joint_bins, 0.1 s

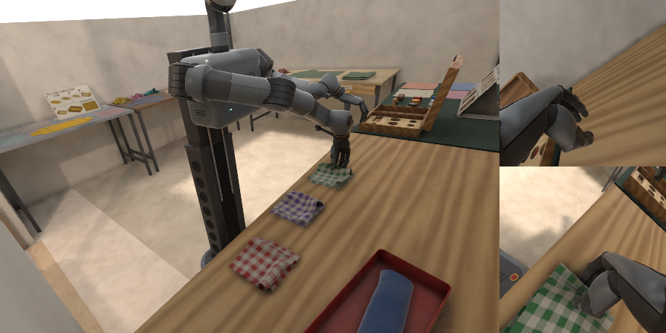R joints 87 -8 -103 66 92 -50 2, 406 233 824, -2 -43 -90, 2 90 -43, 23, tips 17 27 123, 25 65 124, 6 67 125, -14 67 122. L joints -48 59 21 132 32 -39 38, 411 472 963, 21 3 -98, -96 -19 -21, 28, tips 17 -25 124, 26 -69 125, 6 -69 125, -15 -69 121. Torso joints 705. Base. Camera 749 -716 1379, -58 66 -47, 78 61 -11

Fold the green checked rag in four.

125 130 131 130 123 127 129 111 128 128 128 128 128 128 128 128 128 128 128 128 128 128 128 128 128 128 128 74 128 128 128 128 128 128 128 128 128 128 128 128 128 128 128 128
